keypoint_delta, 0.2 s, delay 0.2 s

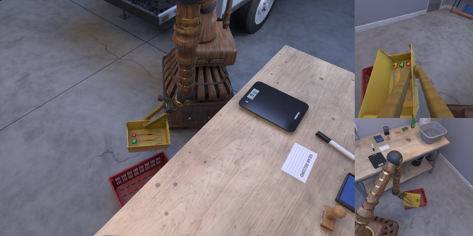R -169 1098 844, -69 72 0, -19 -18 96, 2. Camera 1587, 1 78 63, 100 -1 0

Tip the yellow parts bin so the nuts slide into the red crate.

R480526493473472516472466504
